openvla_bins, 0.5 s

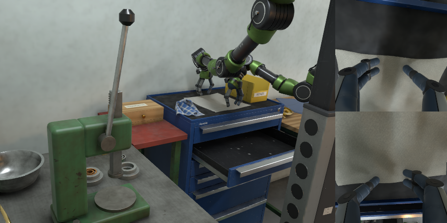R 362 -46 1732, -4 94 34, 82 -16 54, 50, tips 0 -34 146, 12 34 147, -12 34 147. L 226 -119 1918, -8 95 31, 83 -12 55, 50, tips 0 34 145, 12 -33 146, -12 -33 147. Base. Camera 1489, 6 -94 -33

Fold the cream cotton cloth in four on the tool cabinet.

127 135 131 128 128 128 102 128 128 128 128 128 128 128 128 128 127 135 131 127 128 129 101 128 128 128 128 128 128 128 128 128 128 128 128
